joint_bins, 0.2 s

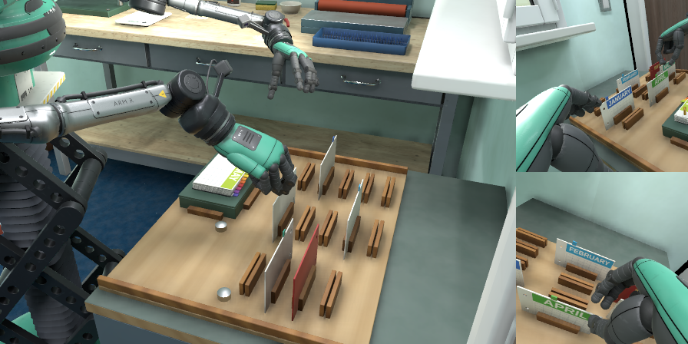R joints 51 71 -66 118 31 -58 93, 508 -263 127, 21 25 -94, 89 -46 7, 14, tips 15 32 124, 23 61 125, 6 61 125, -10 40 66, -21 39 60. L joints 62 39 -67 57 141 -60 -64, 573 128 137, -14 -61 -78, -55 71 -45, 96, tips 15 12 123, 21 -106 124, 4 -106 125, -13 -107 122, -28 -104 102. Torso joints 324. Base. Camera 446 -974 580, 5 86 -52, 100 -6 0

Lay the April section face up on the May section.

119 128 126 127 100 137 143 37 128 128 128 128 128 128 128 128 128 128 128 128 128 128 128 128 128 128 128 128 128 128 255 128 128 128 128 128 128 128 128 128 128 128 128 128 128 128 128 128 128 128
